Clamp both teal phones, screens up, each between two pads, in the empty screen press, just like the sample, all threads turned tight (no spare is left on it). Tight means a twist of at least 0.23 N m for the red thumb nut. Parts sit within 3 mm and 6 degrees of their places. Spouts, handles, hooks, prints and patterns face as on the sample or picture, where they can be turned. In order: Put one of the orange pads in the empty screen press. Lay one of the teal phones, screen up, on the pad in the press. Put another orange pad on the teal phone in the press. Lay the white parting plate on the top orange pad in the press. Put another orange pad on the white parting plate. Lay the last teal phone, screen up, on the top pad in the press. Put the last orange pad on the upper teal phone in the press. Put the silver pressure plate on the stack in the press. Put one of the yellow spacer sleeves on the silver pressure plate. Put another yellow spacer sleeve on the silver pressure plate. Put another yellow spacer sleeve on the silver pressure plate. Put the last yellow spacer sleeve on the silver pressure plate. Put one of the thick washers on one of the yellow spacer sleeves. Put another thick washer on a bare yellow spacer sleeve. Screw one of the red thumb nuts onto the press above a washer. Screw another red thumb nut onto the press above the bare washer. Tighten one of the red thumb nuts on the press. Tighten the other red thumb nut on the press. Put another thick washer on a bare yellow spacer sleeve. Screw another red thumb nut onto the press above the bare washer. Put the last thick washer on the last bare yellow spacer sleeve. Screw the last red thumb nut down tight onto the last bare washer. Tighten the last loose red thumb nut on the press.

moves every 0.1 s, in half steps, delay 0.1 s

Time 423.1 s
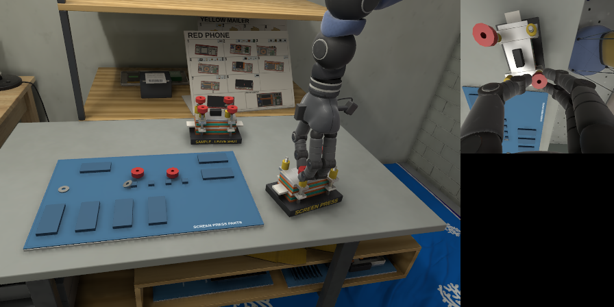C531 R550598405500600500514500401017t500480676i515519677m485521678e642470440

R502502497500602500500
R502502497502602501500e510512503
R502502497502602501500
R502502497500598500500e508510502
R500502496500598500500
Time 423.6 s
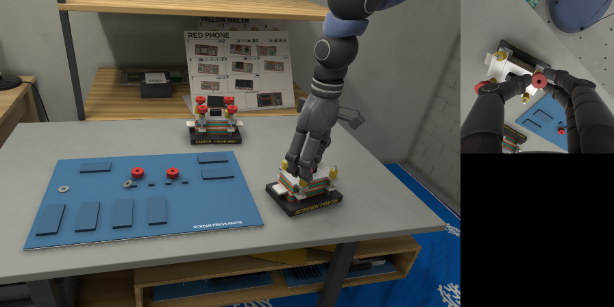C531 R551598404500600500430500429017t500480676i515519677m485521678e643472440

R500502496500596500500e505508503
R500502496500596500500
R500502496500598500500e505508503
R500502496500598500500
R499502497500592500500e503510502
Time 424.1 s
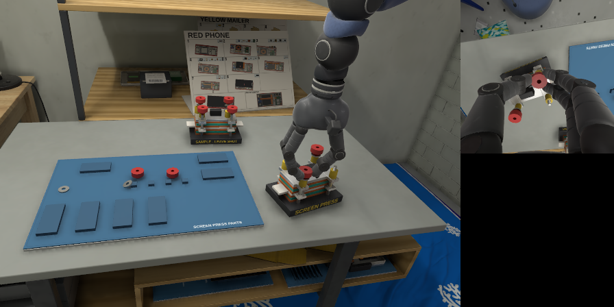C531 R551598403500600500400500508017t500480676i515519677m485521678e643473441

R499502497500572500500
R499502497500546500500
R501502498500524500500
hold
hold
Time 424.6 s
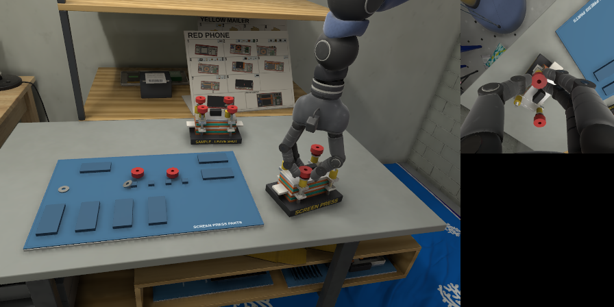C531 R551598403500600500414500552017t500480676i515519677m485521678e643474441

Rt500524489m500479492
R500500500t500512496i500491497m500489497
R500498500t500499500i500500501m500500501
R501498498t500499500i500502500m500502500
R501498498500498500500t500498500i500503500m500503500
R501496498500490500500t500497499i500504499m500503499
R501492498500476500500t500492500i500508500m500507500e505494496
R499484497503454499500i500508500
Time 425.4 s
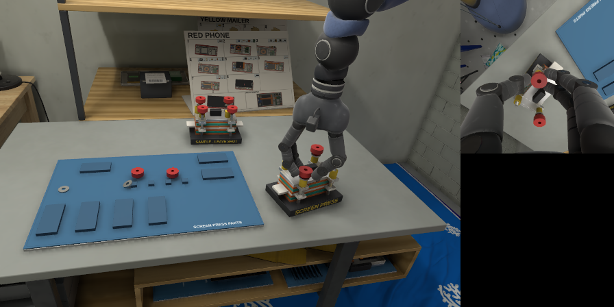C531 R551598403500600500413500549024t500477676i515523678m485524678e644474441

R497478496503434499500m500504500
R499474497500420500500i500502500e513490493
R500474500500414500500t500499500i500499500e517486491
R503476504500412500500e518490492
R503482506501410498500e516496495
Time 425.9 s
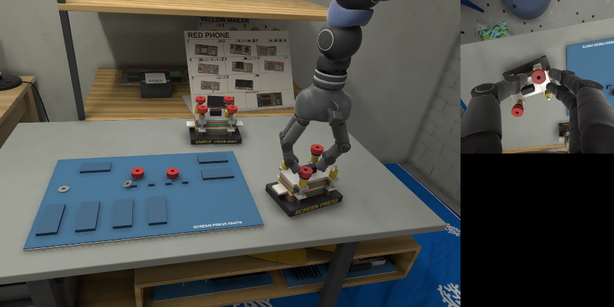C531 R551593404500600500400500493038t500470676i515530678m485529678e645470439

R505488512501412498500e518500496
R508494514501412498500e520502497
R508496514500412500500e523504497
R508496514500412500500e523504497
R508498514501410498500e517506498
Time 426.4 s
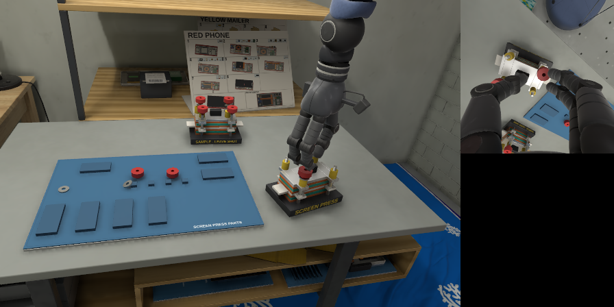C531 R552591407500600500436500423037t500469676i515529678m485529678e649468438

R506498515501410498500e514506499
R506498515501412498500e519504499
R507496513500412500500e518504496
R507496513502412501500e518504496
R507498513502412501500e518504496
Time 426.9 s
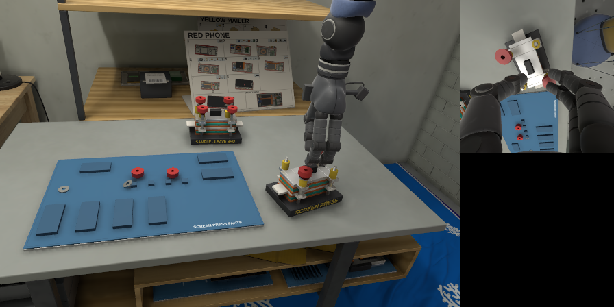C531 R554591411500600499512499401037t500469676i515529678m485529678e652468437

R507498513501412498500e514504499
R507498513501410498500e514506499
R507496513501412498500e519504499
R508498514500412500500e518504496
R508496514500412500500e518502496
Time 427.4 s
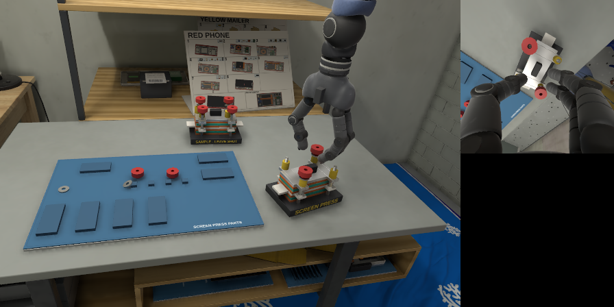C531 R556591416500600500580500440037t500469676i515529678m485529678e655468436

R506496515502410501500e516502495
R506496515502412501500e514506496
R508498514501412498500e515504497
R508498514501412498500e514506499
R507498516500412500500e515504497
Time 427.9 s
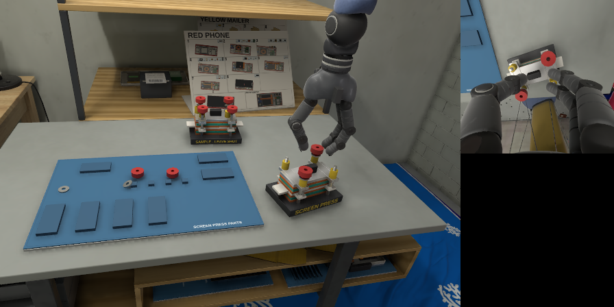C531 R558591420500600500599500516037t500469676i515529678m485529678e658468435

R506496517500412500500e515504497
R508496518502412501500e517500494
R509498517502414501500
R509498517501420498500
R507498516501434498500
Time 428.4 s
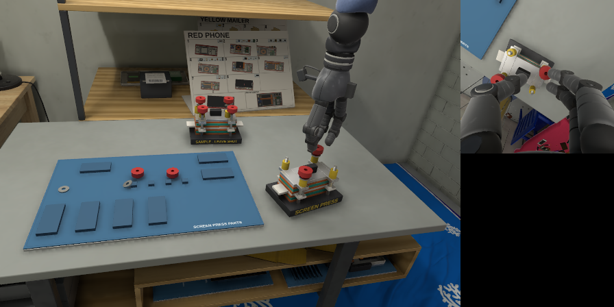C531 R561591425500600500558500582037t500469676i515529678m485529678e662467434

R506496515500448500500e514502496
R505496507500466500500
R503496502500480500500
R500498500
R500498500502496501500
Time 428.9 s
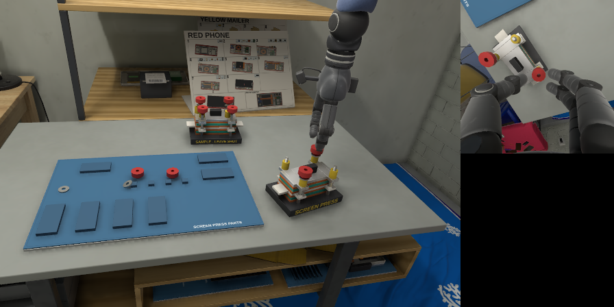C531 R562591429500600500519500598037t500469676i515529678m485529678e663467433

hold
hold
hold
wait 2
R499504497
R500514496
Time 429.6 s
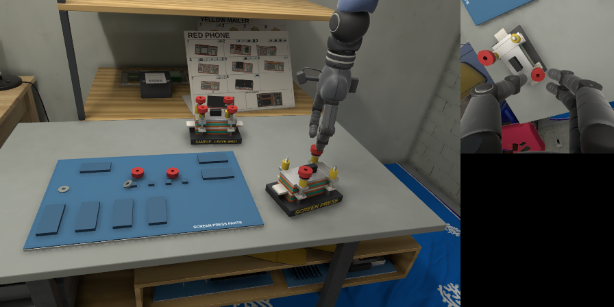C531 R562591429500600500518500598037t500469676i515529678m485529678e664468433

R500522496
R499526497
R499522497
R499514497
hold
